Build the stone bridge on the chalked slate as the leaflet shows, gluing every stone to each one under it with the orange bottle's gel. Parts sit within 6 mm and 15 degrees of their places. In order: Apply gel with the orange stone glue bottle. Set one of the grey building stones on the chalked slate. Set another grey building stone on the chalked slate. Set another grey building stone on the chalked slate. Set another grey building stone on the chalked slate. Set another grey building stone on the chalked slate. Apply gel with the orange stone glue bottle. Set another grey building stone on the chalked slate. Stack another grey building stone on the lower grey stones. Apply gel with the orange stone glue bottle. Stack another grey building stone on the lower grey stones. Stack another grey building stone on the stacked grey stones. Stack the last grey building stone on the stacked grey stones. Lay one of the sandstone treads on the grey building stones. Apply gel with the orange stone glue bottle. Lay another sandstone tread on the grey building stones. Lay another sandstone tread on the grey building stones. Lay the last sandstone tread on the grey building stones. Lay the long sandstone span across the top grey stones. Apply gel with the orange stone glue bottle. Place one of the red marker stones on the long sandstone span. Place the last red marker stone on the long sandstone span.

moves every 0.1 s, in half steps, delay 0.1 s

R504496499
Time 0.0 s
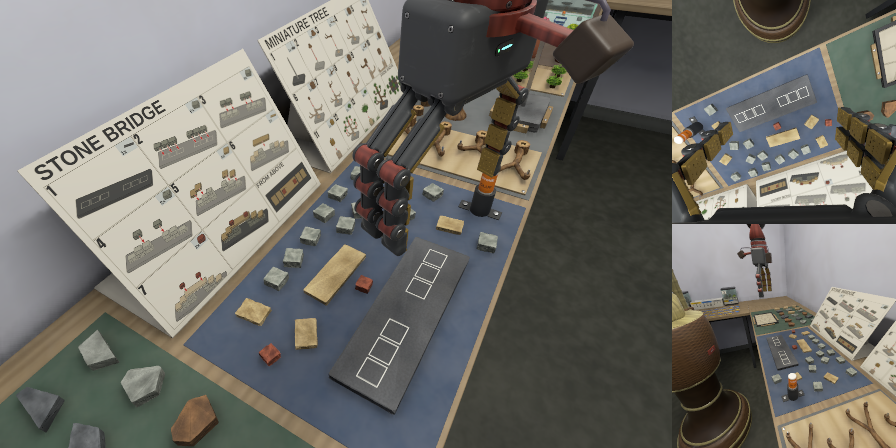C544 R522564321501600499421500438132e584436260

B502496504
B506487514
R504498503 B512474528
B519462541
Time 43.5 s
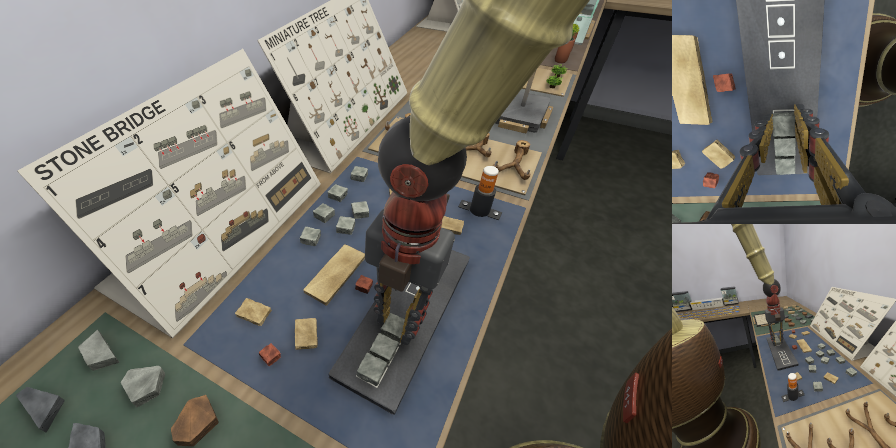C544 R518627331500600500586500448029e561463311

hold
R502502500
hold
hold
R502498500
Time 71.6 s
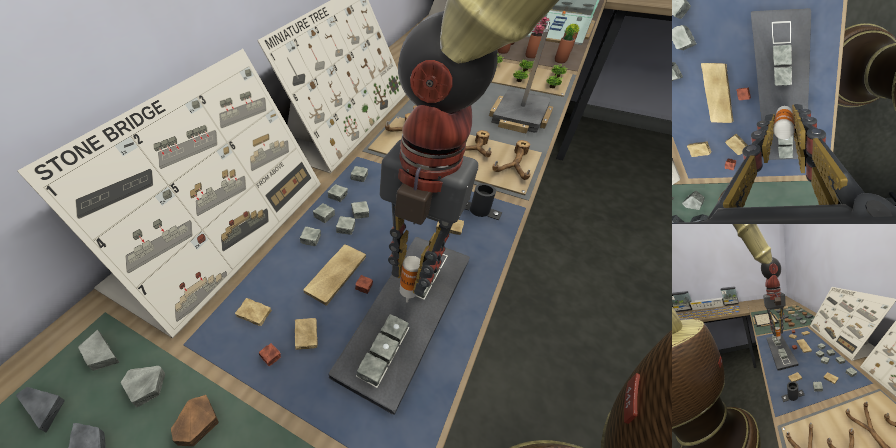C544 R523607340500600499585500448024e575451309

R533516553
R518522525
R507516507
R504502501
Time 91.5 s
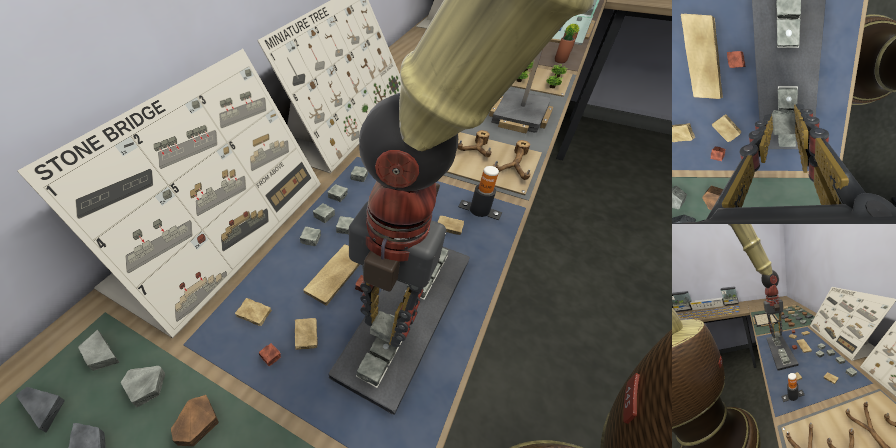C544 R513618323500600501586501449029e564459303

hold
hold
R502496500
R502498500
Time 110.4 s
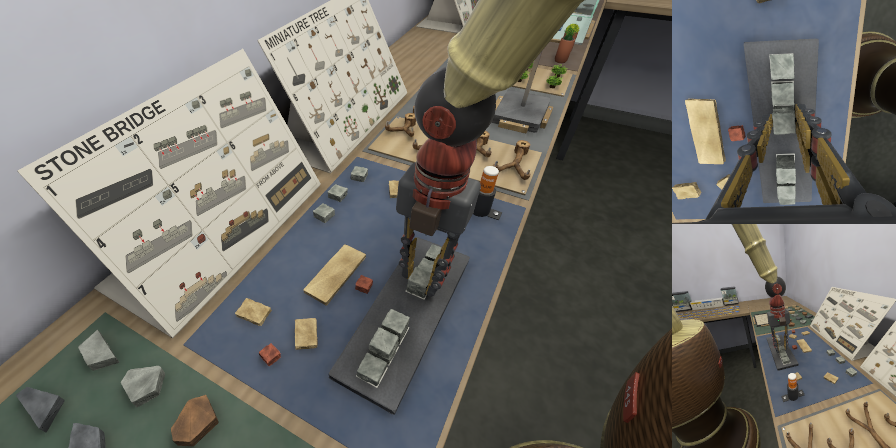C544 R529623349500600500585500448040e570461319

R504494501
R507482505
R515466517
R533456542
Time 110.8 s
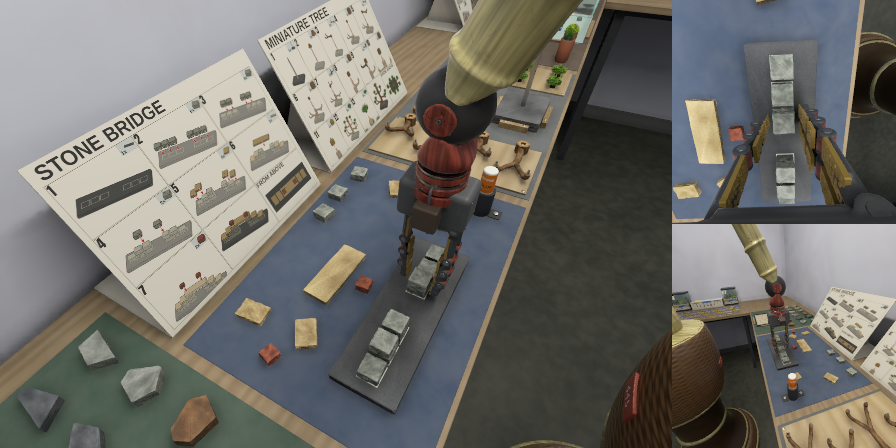C544 R530621350500600500585500448041e573459319

R554452564
R564452578
R565452580
R565454582
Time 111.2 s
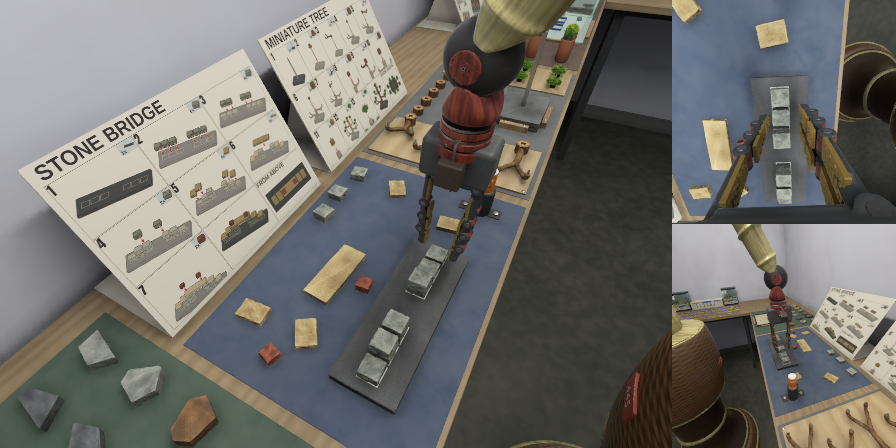C544 R538613361499600500585500448041e581455322

R565454580
R563452580
R563452580
R564454578
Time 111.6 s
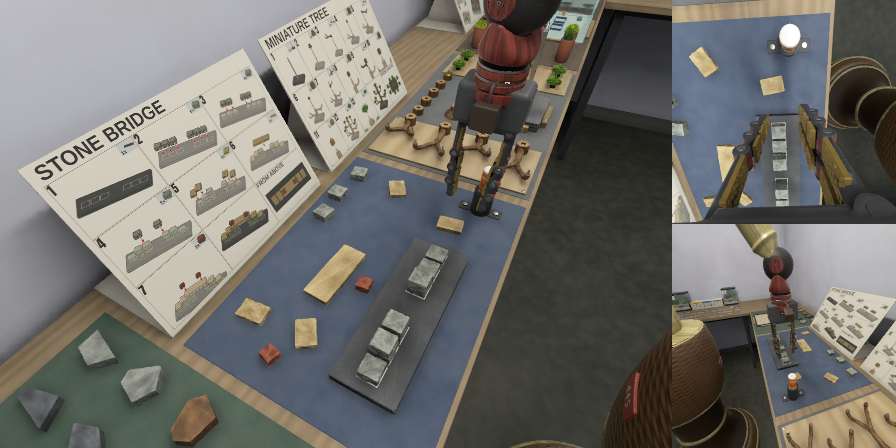C544 R551604377499600499585501448041e591451326

R562464576
R553496566
R542534550
R521568528
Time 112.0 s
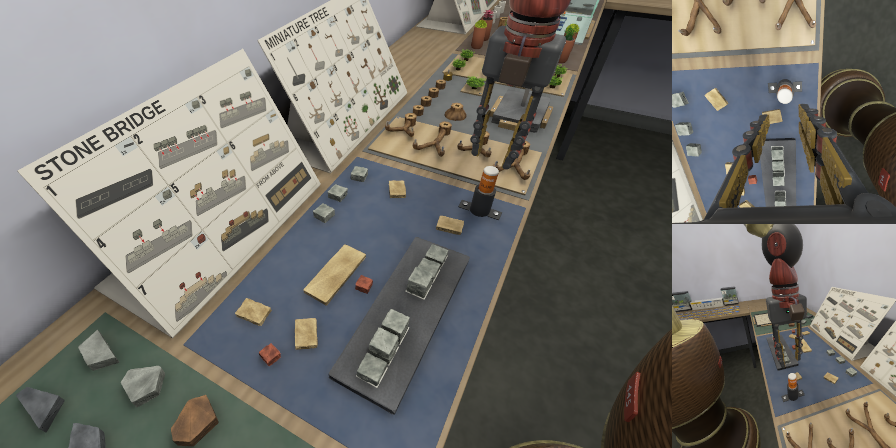C544 R565599394499600499585501448041e598452334

R507582507
R499570496
R499544496
R501518496
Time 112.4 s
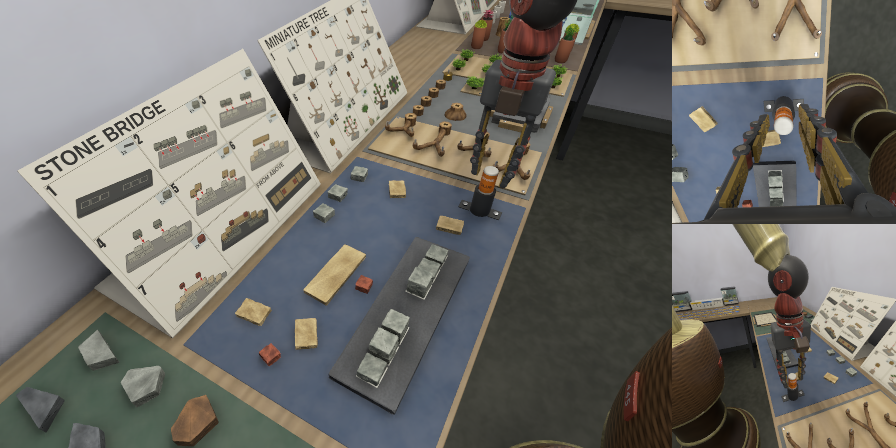C544 R567613397500600499585500448041e595459341

hold
hold
hold
hold
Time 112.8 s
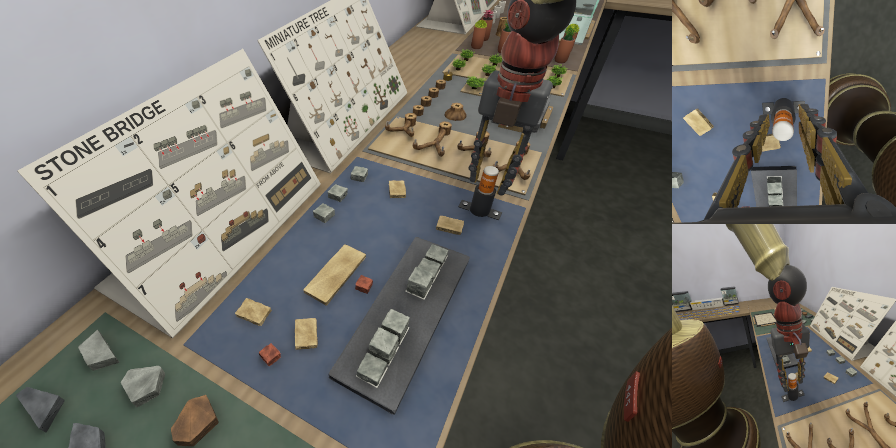C544 R567615397500600500585500448041e594460342

hold
hold
hold
R499496496500500500480
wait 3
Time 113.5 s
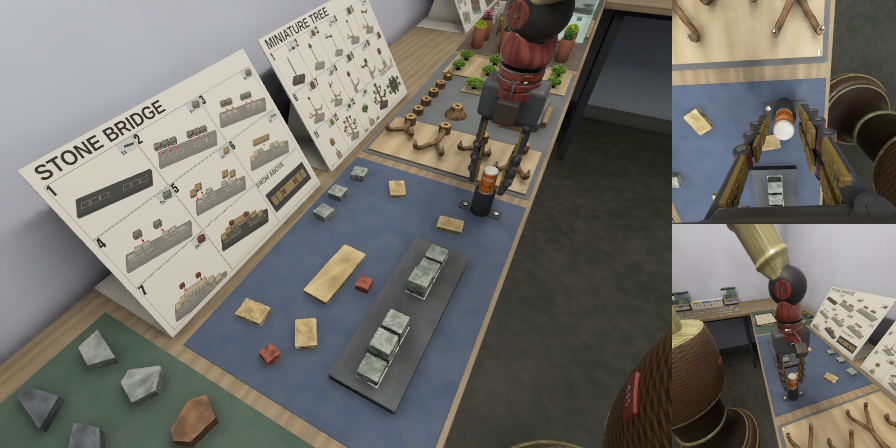C544 R566615397500600500585500448041e594460342

hold
hold
hold
hold
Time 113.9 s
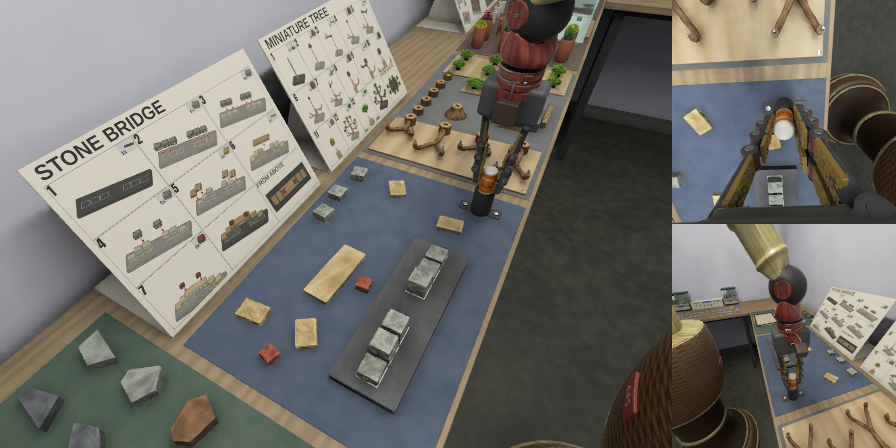C544 R566615397500600500585500448025e594460342

R502492498
R502476498
R500452498
R501422496
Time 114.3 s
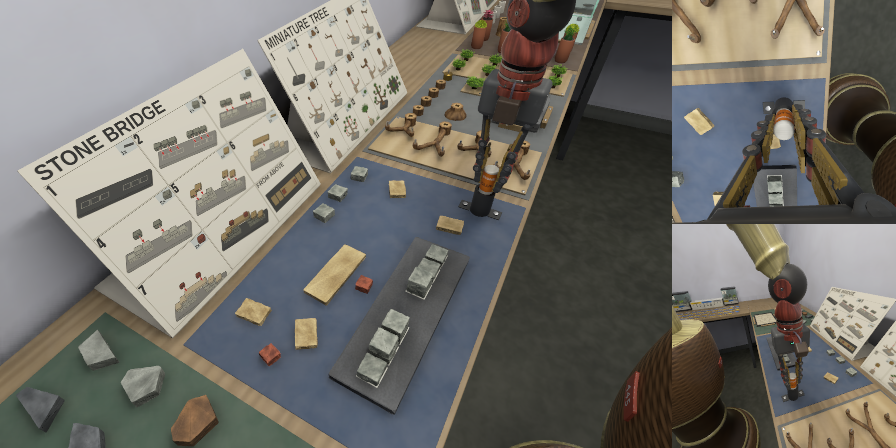C544 R567614397500600500585500448024e595459341

R496408487
R478420464
R460448438
R445480419
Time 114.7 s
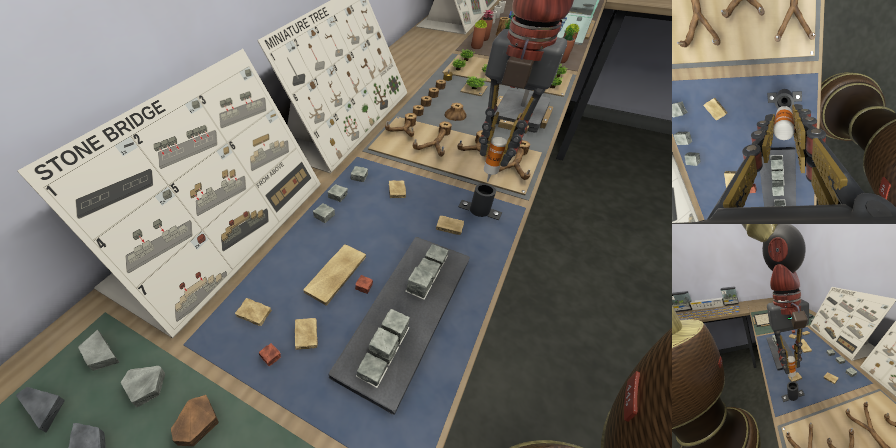C544 R564597392500600500585500448024e597449328

R438498412
R437508408
R439508408
R441506408
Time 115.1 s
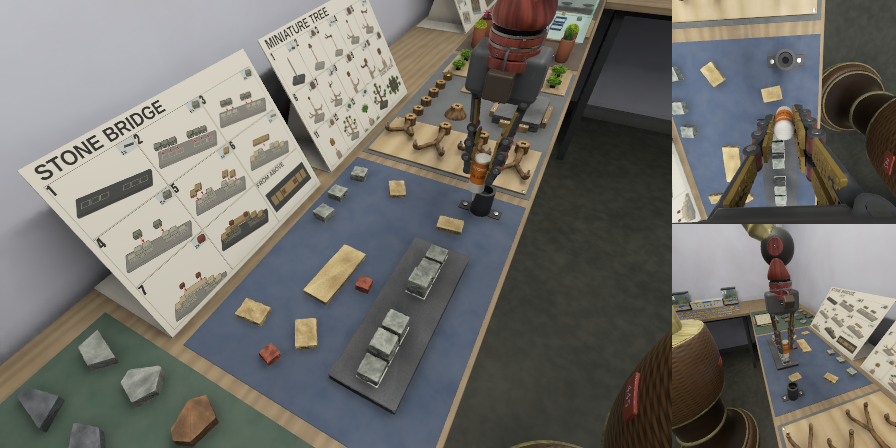C544 R552596377501600500585500448024e594447322

R441506408
R439506408
R439506408
R439506408
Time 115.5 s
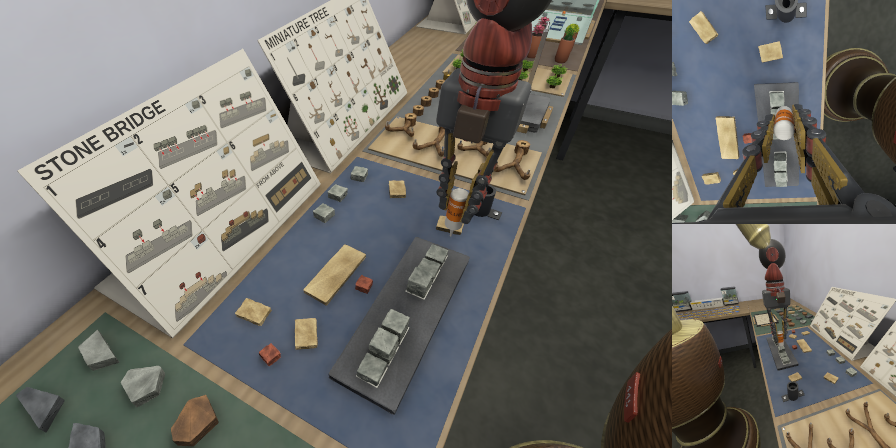C544 R538598356501600501585500448024e587447312

R439508410
R439508410
R439506410
R439506410
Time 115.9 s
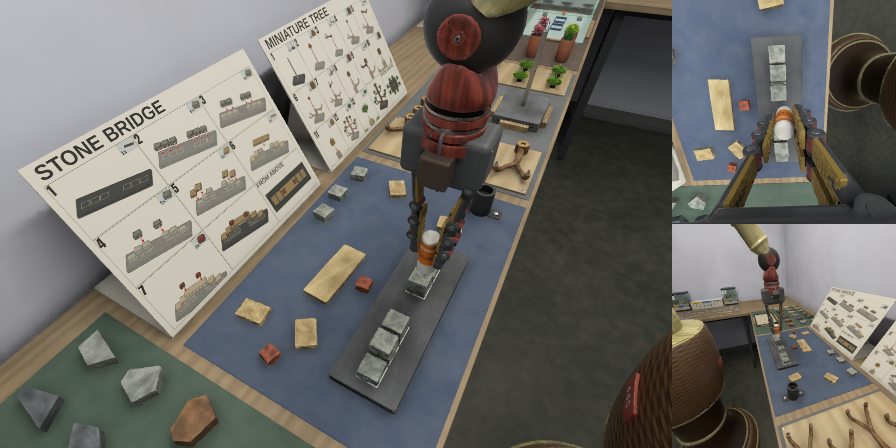C544 R526600340501600501585500448024e581447306

R440508410
R444512415
R450514426
R467516447
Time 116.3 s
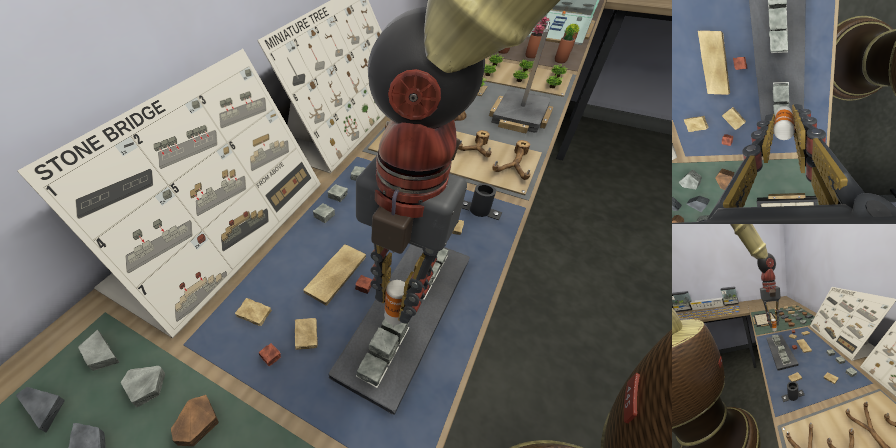C544 R513602322501600501585500448024e574450299

R479514468
hold
R500500498
R502496500
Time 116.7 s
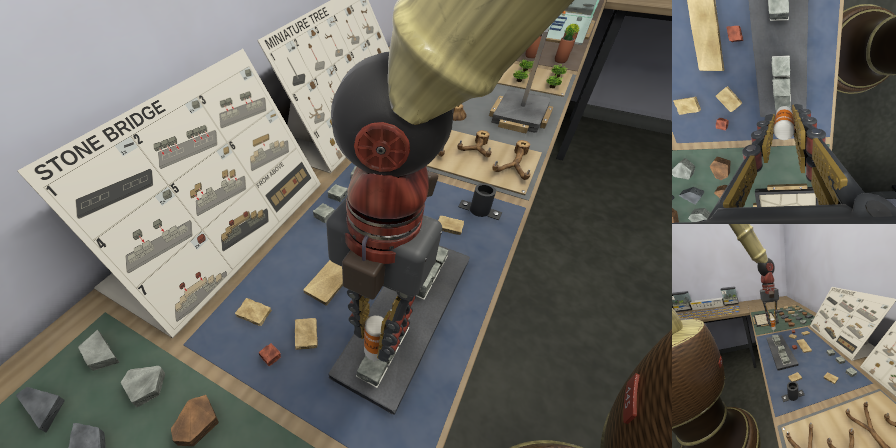C544 R508605314500600501585500448024e569452296

hold
hold
hold
R504498503
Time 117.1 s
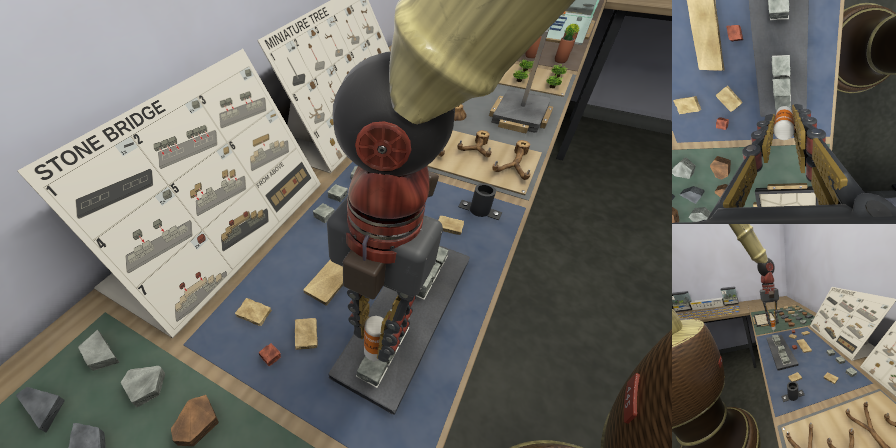C544 R508605314500600500585500448024e569452296

hold
hold
R504496501
hold
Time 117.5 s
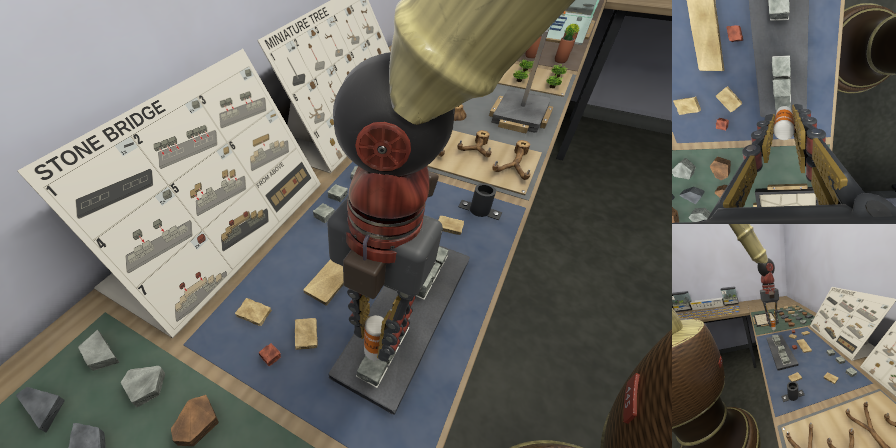C544 R508605314500600500585500448024e569452297

hold
R502510502
R500534502
R500536502
R500518502
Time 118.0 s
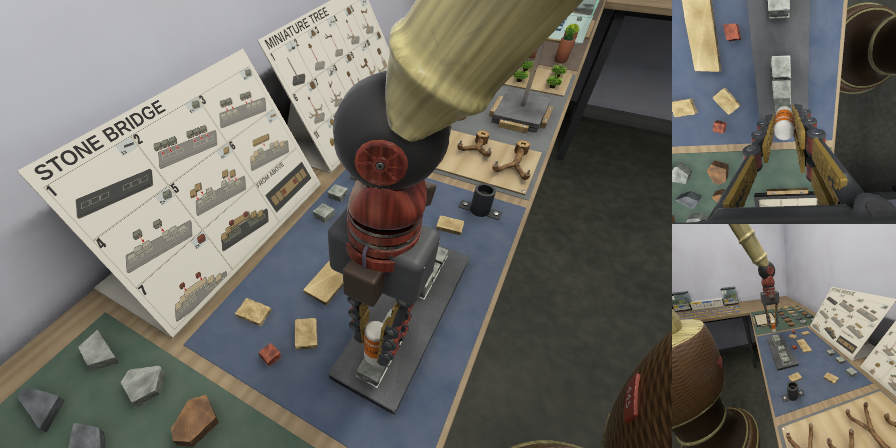C544 R508611314501600500585499448025e566455298

R504482503500498502500
R507454505
R517446521
R529464546
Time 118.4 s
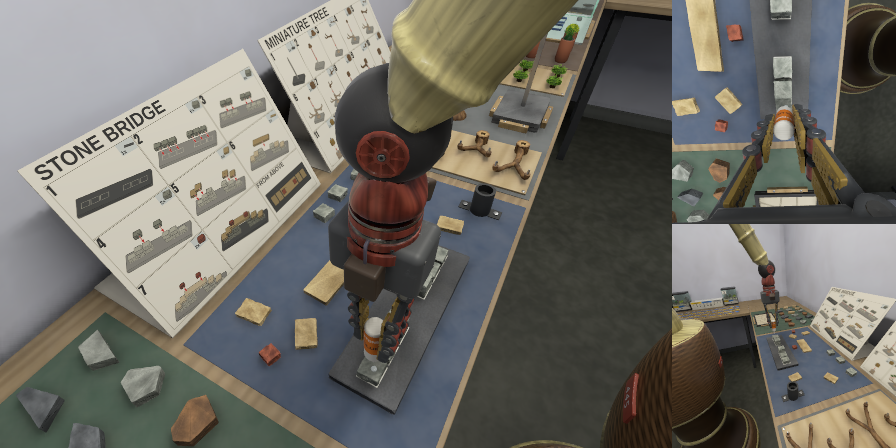C544 R508604316499600500586501449024e571451297

R540488562
R541500568
R533512555
R521520530
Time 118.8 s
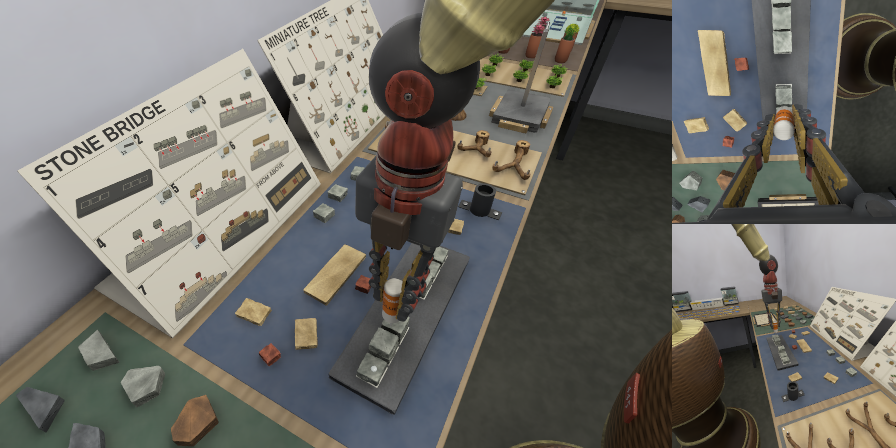C544 R515604327500600499586500448024e574450302

R510518512
hold
R504492503
R507480507
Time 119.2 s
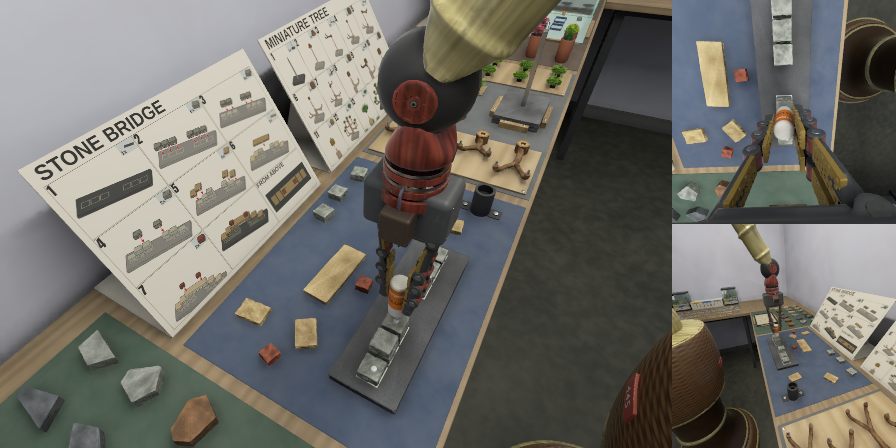C544 R517607330500600500586500448024e573452304

R519474530
R537478557
R549490578
R553500582
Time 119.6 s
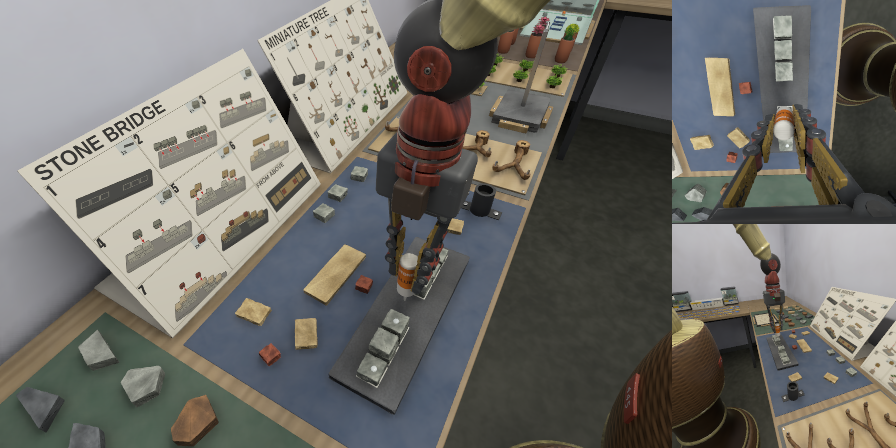C544 R522603338499600499586500448024e577450306

R542512564
R524520537
R510518514
R502508502
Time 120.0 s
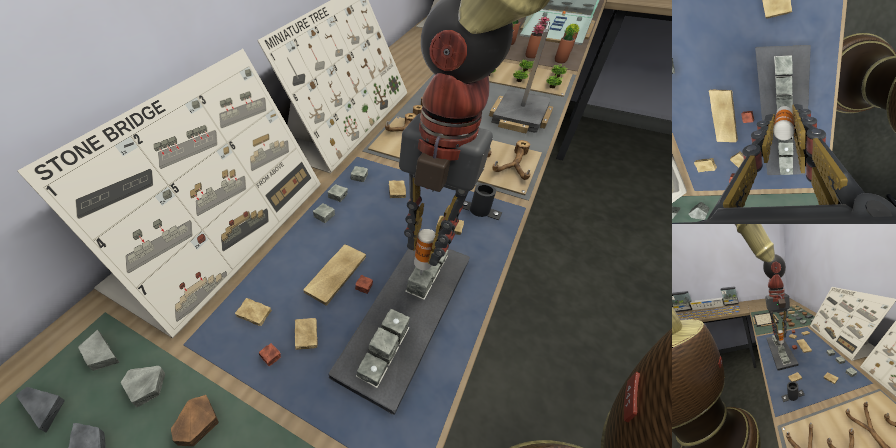C544 R529607349500600499586500448024e579451313

R504492501
R507480505
R516476523
R527484541
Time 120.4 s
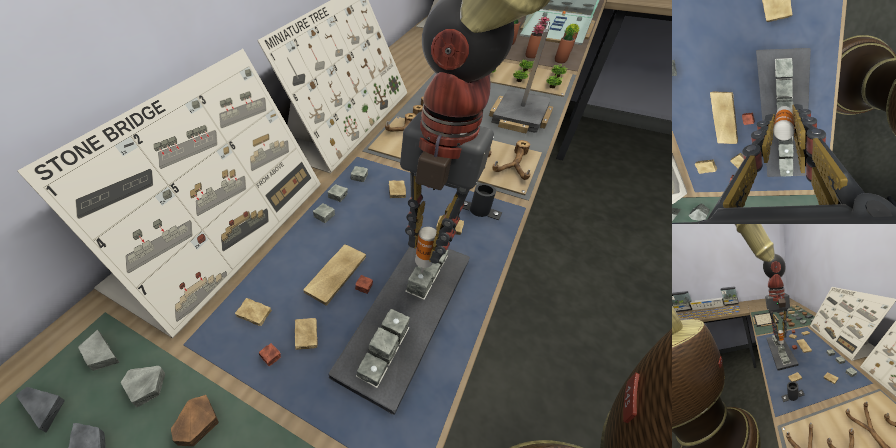C544 R529605350500600500586500449024e580451313

R527506541
R516528525
R507536509
R502528500
